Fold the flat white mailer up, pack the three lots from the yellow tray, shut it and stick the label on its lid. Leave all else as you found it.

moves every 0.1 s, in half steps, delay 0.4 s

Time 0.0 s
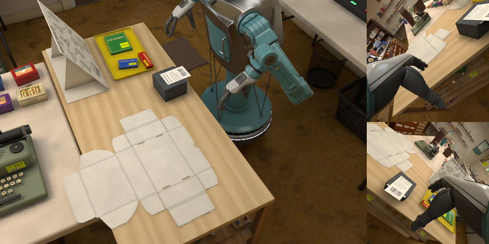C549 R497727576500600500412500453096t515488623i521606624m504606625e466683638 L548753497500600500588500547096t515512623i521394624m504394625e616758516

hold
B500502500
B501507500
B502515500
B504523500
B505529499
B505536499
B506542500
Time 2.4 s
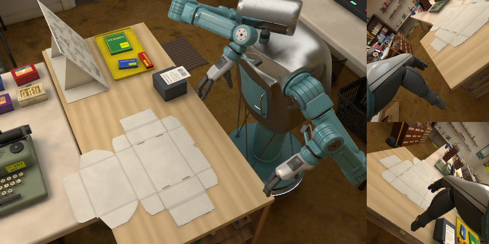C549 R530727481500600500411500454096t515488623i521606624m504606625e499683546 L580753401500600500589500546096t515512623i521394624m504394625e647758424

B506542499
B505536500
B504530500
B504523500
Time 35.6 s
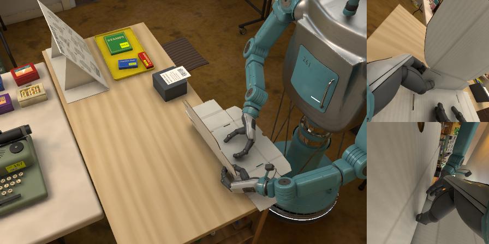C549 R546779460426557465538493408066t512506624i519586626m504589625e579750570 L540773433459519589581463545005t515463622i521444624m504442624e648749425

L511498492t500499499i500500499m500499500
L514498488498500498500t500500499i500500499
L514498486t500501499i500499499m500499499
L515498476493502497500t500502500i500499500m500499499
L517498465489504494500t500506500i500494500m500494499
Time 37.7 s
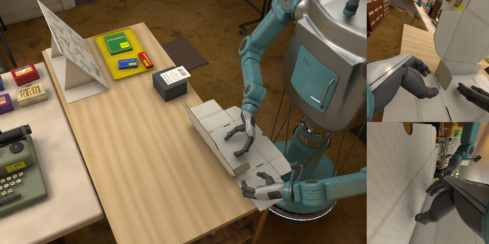C549 R547777462431563466540494409068t514506624i521588626m504589625e574748571 L562772421467551580585480548046t515483624i521423625m504422626e666745414

R489496508515500476500 L536504564470508516500
R489496508515500476500 L536504564468508517500
R489498508512498474500 L536506564468508515500
R489498508512498474500 L536504564470508515500
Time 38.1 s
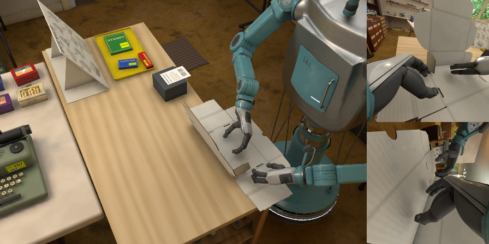C549 R545776464444578471541496409069t515504624i521588626m504589625e564743570 L571772433464564568589501546046t515483624i521423625m504422626e680745420

R489498506513500476500 L536504564470508515500
R489498506515500476500 L535506562470506516500
R489498506514500474500 L531508558470506516500
R489498506512500474500 L526508551468508515500
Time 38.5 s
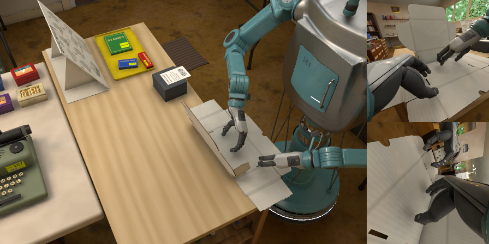C549 R544776466460589479541497409069t515504624i521588626m504589625e556738568 L579774446459574553590522538046t515483624i521423625m504422626e691745430

R491498505513498476500 L518510542468508515500
R489500508515498476500 L509512535470508515500
R489504508515500476500 L504514530470508515500
R491508505513500478500 L500516526468506515500
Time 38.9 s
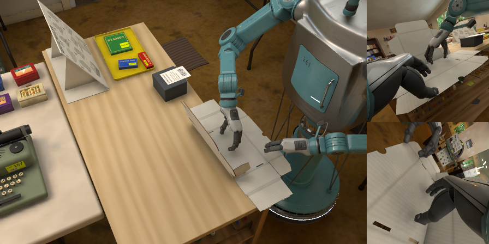C549 R542776467478597488540498408069t515504624i521588626m504589625e551733565 L586775458452579538588541526046t515483624i521423625m504422626e701742442

R494512503506500485500 L497516523468506517500
R498518502503500493500 L492516517470508515500
R500520500 L479514507477506511500
R500520500 L469512494485504508500
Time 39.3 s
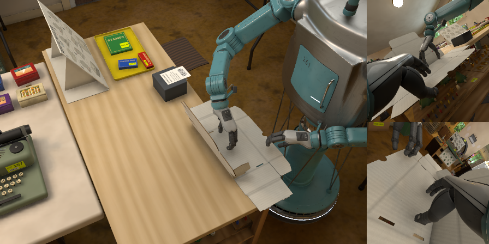C549 R540776469496600498541500409069t515504624i521588626m504589625e548731560 L587778465444580521583555510046t515483624i521423625m504422626e704740449

Ri500501499 L477508493491502505500
Ri500502500
Rm500501501
Ri499503500
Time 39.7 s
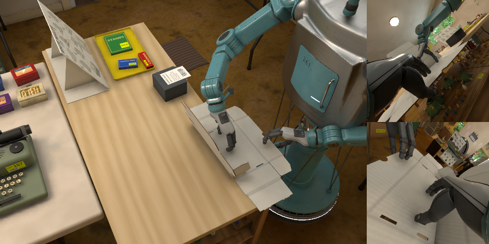C549 R540779469501600500541499409069t515504624i521588626m504589625e548731558 L584781467437577508577564495046t515483624i521423625m504422626e703741452

Rt500500501 L498496498
Rm500502501 L489478496
Rt500501501 L481458495
Ri500499500 L476438491
R501516504 L472424486500500500500t500497501
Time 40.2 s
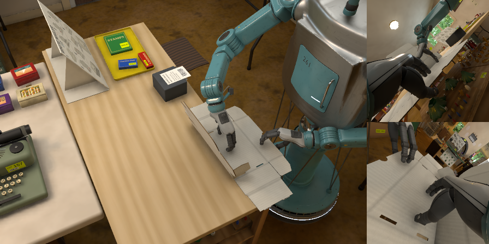C549 R540779469501600499541499409070t515504624i521589626m504588625e548731558 L582781466436576506576565492046t515483624i521423625m504422626e700743451

Rm500503501 L454428476
L439446467t500492500
L427468458t500490500
Rt499500499 L427488458501500504500t500487500
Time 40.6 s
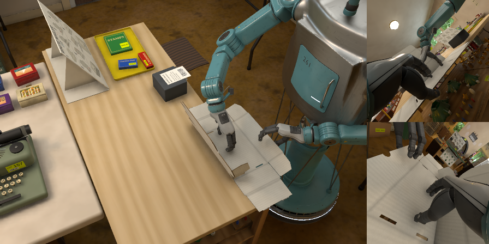C549 R540779469500600500541500409070t515504625i521590625m504588625e548731558 L579772465436577506576564492051t515489624i521423625m504422626e699743451

L442510466501500508500t500487499
L462526477501500510500t500487499
L478536487501500510500
Rm502502501 L487536492501500508500t498492499
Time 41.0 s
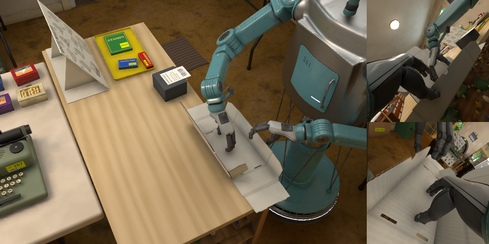C549 R540779469500600499541500409070t515505625i521590625m503589625e548731558 L566762458436577506576564492052t515490625i521423625m504422626e688749447

L491526495
Rt501500500 Lt499499500
L492514499t499503501
Rt502500501 Lt500506501
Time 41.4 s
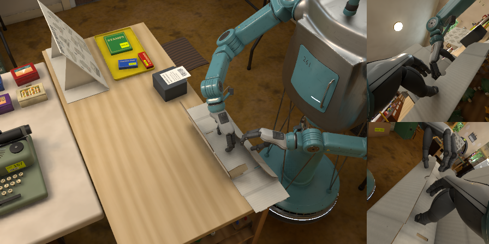C549 R540779469500600499541499409070t515504624i521590625m503589625e548731558 L560767454432573507572569493041t516479624i521423625m504422626e681751441

Lt500507501
Rt502501501 Lt500509501
Lt500510502
Rt503501500 Lt500512502
Lt500513502
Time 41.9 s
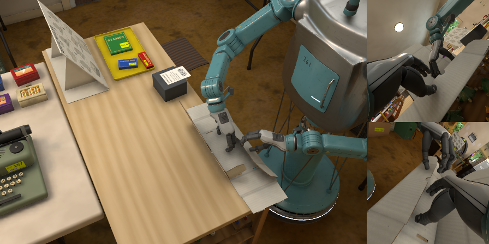C549 R540779469500600499541499409071t514504624i521590625m504590625e548731558 L560768454431572507572569493037t515475623i521423625m504422626e681751441

Lt500514502
Lt501515502
Lt501516501
Rt503501500 Lt501517501
Lt501518501
Rt504501500 Lt500518501
Lt500519501
Lt500520500
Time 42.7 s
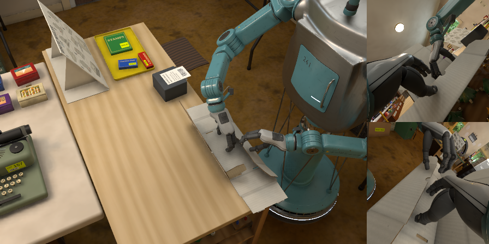C549 R540779469500600499541499409070t514504624i521590625m504590625e548731558 L559767454431572507571570493041t515478624i521423625m504422626e681751441

Lt500520500
Rt503501501m501501501 Lt499520500
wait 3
Lt497517500
hold
Lt496516499
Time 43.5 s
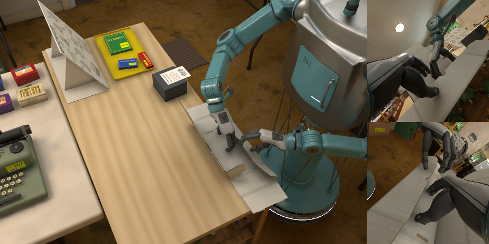C549 R540779469500600499541499409070t515504625i521590625m504590625e548731558 L559767454431572507571570493046t517484624i521423625m504422626e681751441

Lt496516499
hold
Rm500500501 L497520496t496516500
Rt503500500 Lt495515500
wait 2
Rt503501499 L497518496
L502498500497500496500t494514499
L511478506497500492500
L529472518499500490500t495508499
L544480528499500490500t497500500
Rt501501501 L553498533499500490500t499495500
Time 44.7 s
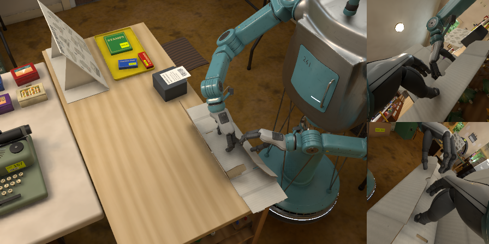C549 R540779469500600499541499409070t516504624i521590625m504589625e548731558 L559767454431572507572569494049t516486625i521423625m504422626e681751441

L551510531499502492500t503488501
Rt500501501 L531510520t504488500
L511504506t504491500
Rt500501500
